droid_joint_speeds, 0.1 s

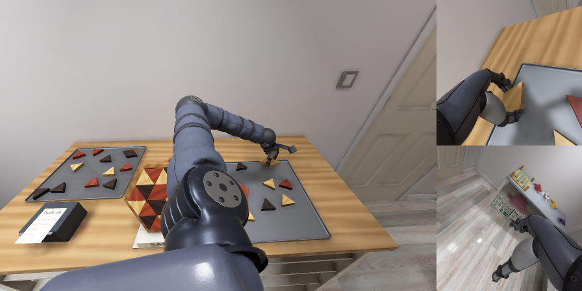R joints 97 38 -56 89 -114 103 -139, 599 -216 421, 0 0 -100, 100 0 0, 96, tips 15 -12 123, 21 106 124, 4 106 125, -13 107 122, -28 104 102. L joints 58 94 -85 96 50 -42 70, 431 632 50, 0 0 -100, -72 -69 0, 47, tips 15 -17 125, 24 -79 125, 7 -79 125, -10 -40 59, -21 -40 53. Torso joints 719. Base. Head 80 37. Camera 67 86 605, 14 78 -61, 98 -18 0

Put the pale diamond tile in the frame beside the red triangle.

[0.00, -0.02, -0.01, -0.02, -0.01, 0.00, 0.00, 0.00, 0.000, 0.000, 0.000, 0.000, 0.000, 0.000, 0.000, 0.000, 0.000, 0.000, 0.000, 0.000, 0.000, 0.000, 0.000, -0.06, 0.52, -0.03, 0.53, -0.16, -0.44, 0.85, 0.66, 0.000, 0.000, 0.010, 0.000, 0.000, 0.000, -0.008, -0.011, 0.011, 0.000, 0.000, 0.000, 0.000, 0.000, 0.000, 0.000, 0.000, 0.000, 0.00, 0.00, 0.00]
